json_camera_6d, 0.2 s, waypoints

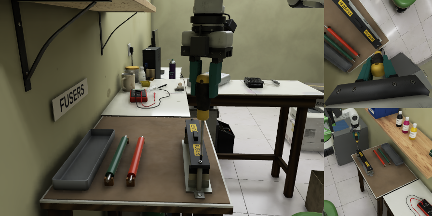R 92 -38 584, 0 95 30, 85 16 -50, 31. Base. Camera 398, 0 -95 -31
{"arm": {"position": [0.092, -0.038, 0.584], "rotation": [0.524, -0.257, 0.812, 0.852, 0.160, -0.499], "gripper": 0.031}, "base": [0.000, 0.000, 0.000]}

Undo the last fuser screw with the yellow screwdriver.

{"arm": {"position": [0.091, -0.039, 0.583], "rotation": [0.880, -0.142, 0.454, 0.476, 0.268, -0.838], "gripper": 0.022}, "base": [0.000, 0.000, 0.000]}
